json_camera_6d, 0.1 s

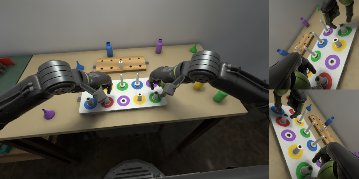R 89 6 521, -2 60 80, -66 -61 45, 22, tips 16 20 125, 15 71 125, 7 44 65, -10 41 58, -22 41 52. L -115 23 505, -1 60 80, -48 70 -53, 18, tips 15 -24 124, 15 -69 125, 7 -44 65, -10 -42 57, -22 -40 52. Base. Camera 485, 0 -60 -80
{"right": {"position": [0.089, 0.006, 0.521], "rotation": [-0.755, 0.514, -0.407, -0.655, -0.608, 0.448], "gripper": 0.022, "thumb": [0.016, 0.020, 0.125], "index": [0.015, 0.071, 0.125], "middle": [0.007, 0.044, 0.065], "ring": [-0.010, 0.041, 0.058], "little": [-0.022, 0.041, 0.052]}, "left": {"position": [-0.115, 0.023, 0.505], "rotation": [0.877, 0.389, -0.284, -0.481, 0.697, -0.531], "gripper": 0.018, "thumb": [0.015, -0.024, 0.124], "index": [0.015, -0.069, 0.125], "middle": [0.007, -0.044, 0.065], "ring": [-0.010, -0.042, 0.057], "little": [-0.022, -0.040, 0.052]}, "base": [0.000, 0.000, 0.000]}

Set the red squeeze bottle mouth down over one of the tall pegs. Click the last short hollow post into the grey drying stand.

{"right": {"position": [0.098, -0.029, 0.489], "rotation": [-0.772, 0.498, -0.395, -0.635, -0.621, 0.459], "gripper": 0.037, "thumb": [0.016, 0.011, 0.124], "index": [0.015, 0.082, 0.126], "middle": [0.007, 0.044, 0.070], "ring": [-0.010, 0.040, 0.062], "little": [-0.022, 0.040, 0.055]}, "left": {"position": [-0.112, -0.013, 0.477], "rotation": [0.876, 0.389, -0.284, -0.482, 0.696, -0.532], "gripper": 0.020, "thumb": [0.015, -0.023, 0.124], "index": [0.015, -0.071, 0.125], "middle": [0.007, -0.044, 0.071], "ring": [-0.010, -0.041, 0.062], "little": [-0.022, -0.039, 0.056]}, "base": [0.000, 0.000, 0.000]}
